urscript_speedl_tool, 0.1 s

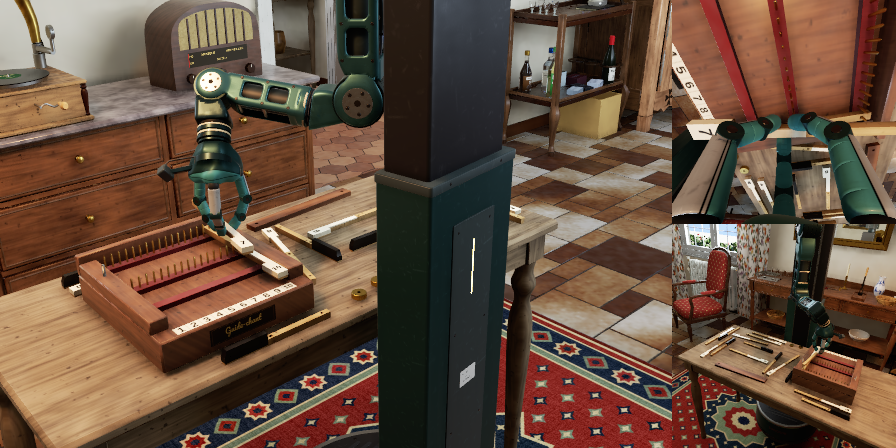R -224 537 1241, 1 100 1, 1 -1 100, 14, tips 0 -13 153, 12 7 152, -16 9 153. Base. Camera 680, -1 40 92, 100 3 0

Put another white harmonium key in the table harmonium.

speedl(in_tool([0.043, -0.100, 0.048, -0.04, 0.01, -0.44]), a=5)
rq_move(254)
set_thumb([0.000, 0.000, 0.000])
set_index([0.000, 0.000, 0.000])
set_middle([0.000, 0.000, 0.000])
set_base([0.000, 0.000, 0.00])
